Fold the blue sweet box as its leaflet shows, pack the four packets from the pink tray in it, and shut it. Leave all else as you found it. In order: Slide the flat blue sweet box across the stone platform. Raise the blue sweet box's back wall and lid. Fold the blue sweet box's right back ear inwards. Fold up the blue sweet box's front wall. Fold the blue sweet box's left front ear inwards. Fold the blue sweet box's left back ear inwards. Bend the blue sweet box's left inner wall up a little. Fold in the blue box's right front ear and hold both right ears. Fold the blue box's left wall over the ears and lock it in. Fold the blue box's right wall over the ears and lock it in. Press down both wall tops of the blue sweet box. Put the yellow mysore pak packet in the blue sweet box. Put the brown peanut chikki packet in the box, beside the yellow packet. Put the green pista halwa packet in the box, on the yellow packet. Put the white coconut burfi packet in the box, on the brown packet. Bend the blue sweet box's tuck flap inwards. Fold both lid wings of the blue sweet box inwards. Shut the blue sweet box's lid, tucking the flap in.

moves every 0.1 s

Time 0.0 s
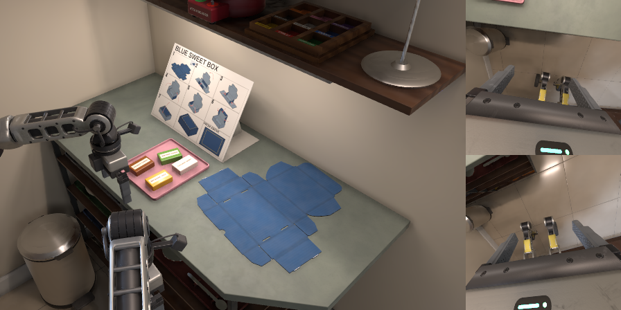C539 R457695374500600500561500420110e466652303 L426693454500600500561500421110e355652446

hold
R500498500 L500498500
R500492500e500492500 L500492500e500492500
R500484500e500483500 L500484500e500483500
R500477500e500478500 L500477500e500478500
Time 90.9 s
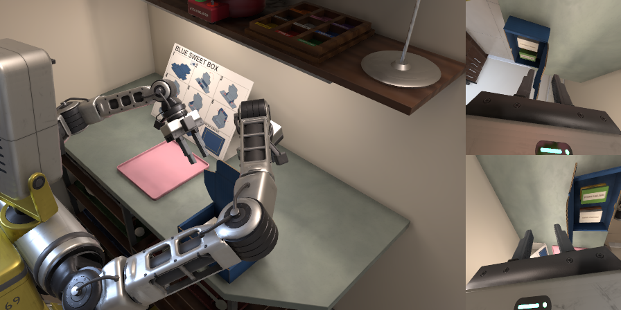C539 R521680461517594531433534434043e507638372 L477697488546574451571502571036e383678512

hold
hold
hold
hold
R501504500499500501500 L509513491
R501508500498500502500 L517526483500501499500
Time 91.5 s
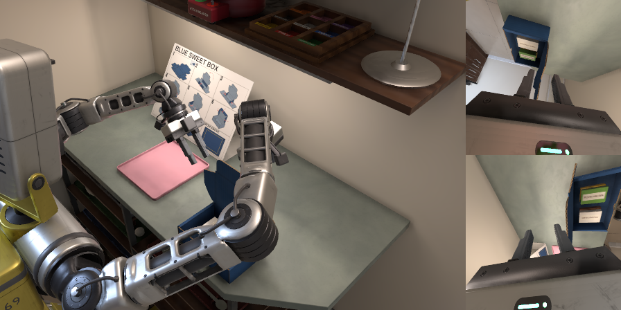C539 R521680460516594531433534433043e507639372 L479699487546574452571502571036e384679511

R501511500498500502500 L521532480
R500511500498501502500 L521531480501500499500
R500510500498501502500 L521531480
R500510499498500502500 L519529481501500500464
R499507497497500503500 L512518488
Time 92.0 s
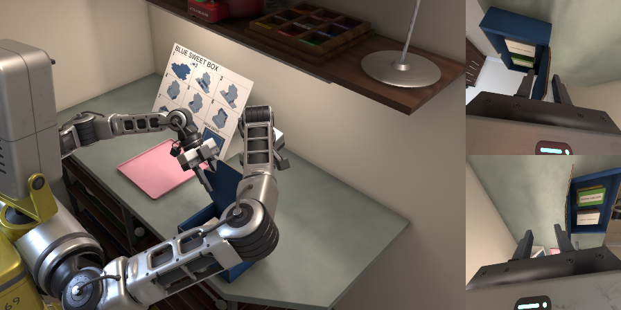C539 R521686460513595527432528433043e508641374 L490716476547574452571500570035e393686507

R495503494496500504500
R488502488495500505500
R482505483494500506500
R482509483494500506500
R485515486494500506500
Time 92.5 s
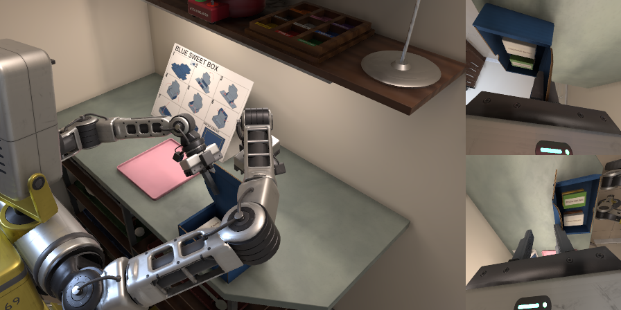C539 R516688454504598519430516431042e508641372 L491717475547575453572499570003e394687506

R488521489493500507500 L500500502
R492526491493500507500
R497528493494500506500
R502527493495500504500
R504524495497500502500
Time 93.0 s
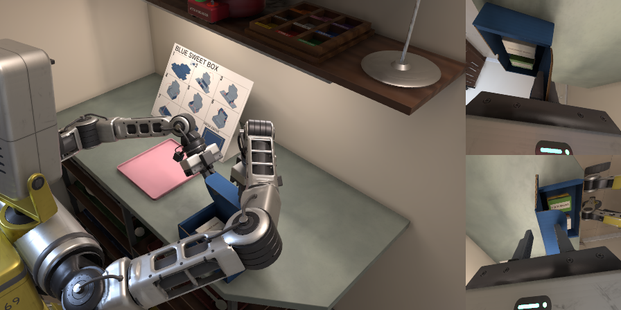C539 R512698450493599509428501430043e510646373 L491717475547575452572500570003e394687506

R505521498499500501487e502506501
R505519501
R505515503500500499473
R505511503
R503509502
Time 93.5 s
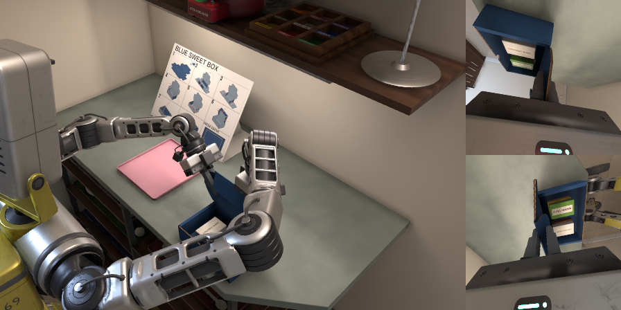C539 R513705450492599508428500430013e510648374 L491717475547575453571500570003e394687506

hold
R503504499501501501519
R511505487507506505500
R521506473514513510500
R529507466518516513500
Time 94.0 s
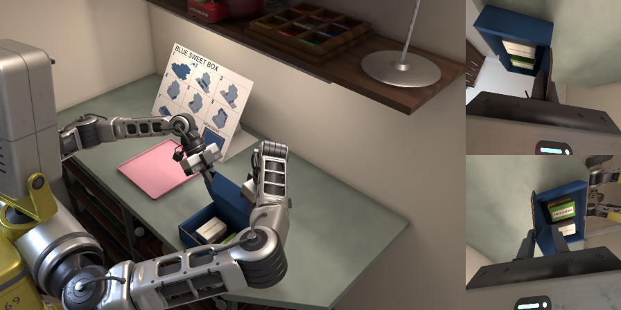C539 R518707445486597518422500437032e513652364 L491717475547574452571500570003e394687506

R529506469517516513500
R519503482511510508500
R507500494504504502468 L500500500500500500517
hold
R500500500500500500500
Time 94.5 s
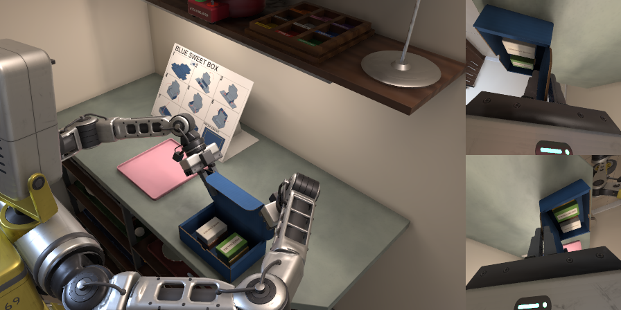C539 R526708437479591536414500450002e513658349 L491717475547574452571500570020e394687506

hold
L498499501501500501500
L491492508506500506500
L484484517511500511500
L481479521514500513500
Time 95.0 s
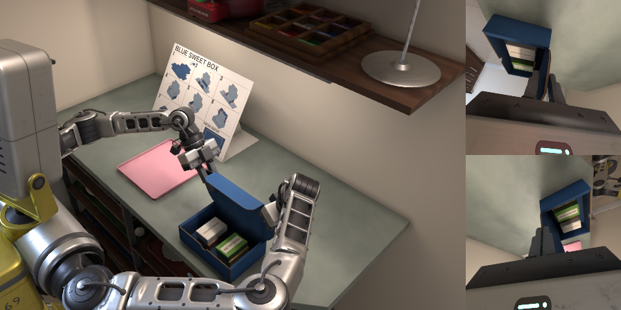C539 R526708437479591536414500449002e513658348 L487714479541581459571500570020e394682507

L481482520514500513500
R500501500 L488488512509500509500
L496496504503500504480
hold
hold
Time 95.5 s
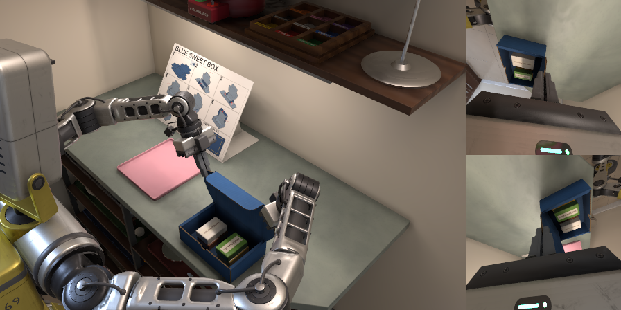C539 R526708437479591536414500450002e513658349 L482709484530591470571500570002e396674507

hold
hold
hold
R495501498500513500500 L497500495500482500500
R491501497500527500500e495494481 L494501490500464500500
R488501497500533500500e494491480 L494501486500456500500
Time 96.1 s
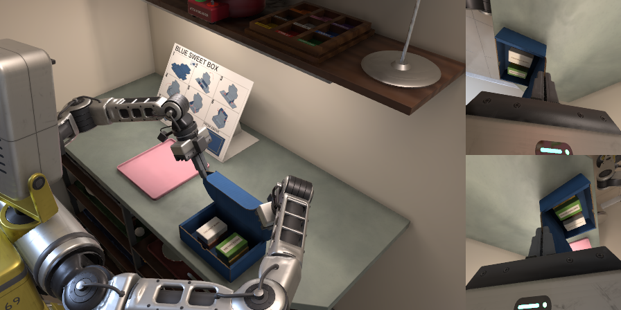C539 R524708436487591540406501467002e512657344 L481709482537591479551499586002e391673509

R489501499500533501500 L496501485499456501500
R489501500499533501500 L499501484499456501500
R489501501499531501500 L501500485499459501500
R492501502500520500500 L502500490499474501500
R496501501500507500528 L501500495499490501528
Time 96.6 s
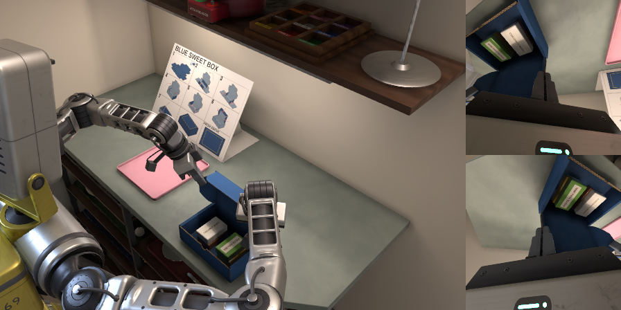C539 R519708436509591541402500520002e511654341 L480708476542590508483499598002e395669508

hold
hold
L501500500500501500500
R502500497500501502516 L497501501498499500516
R509503481498509511500 L481504509489491502500
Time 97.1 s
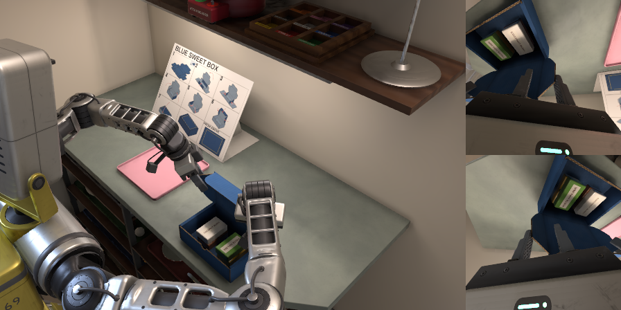C539 R519709435508591541402499520046e511654341 L479709476541591507481501598046e395669508

R518506465497517521500 L465507519479483504500
R523505469497521527500 L468506525474479504500
R525503483496522528500 L483503525472478504500
R523503501496522527500 L502503523472478505500
R519503513496521525500 L513503519475480504500
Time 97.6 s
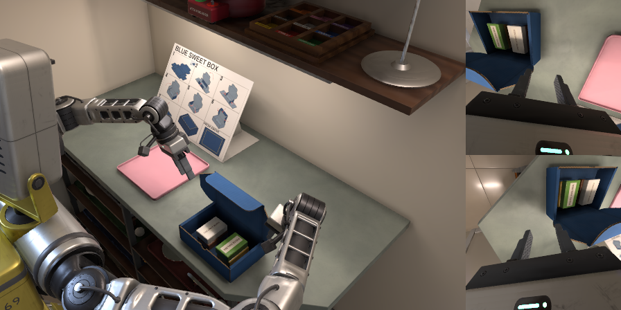C539 R530711425480591537425461554046e511658338 L469711487537591480447539575046e379676513

R511502513498513516500 L512502511485487502500
L505501504494495501500
hold
hold
hold
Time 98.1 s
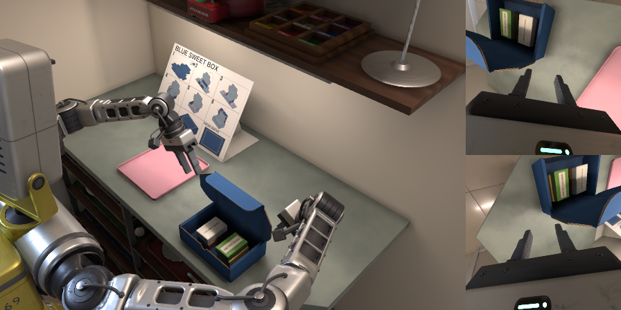C539 R533711428472588539438453563046e512659344 L472711490538588471438547563046e381678512

hold
R487501498 L498501488
R474501498e496496487 L496501477
R471501499 L497501473
R476500503 L501500476
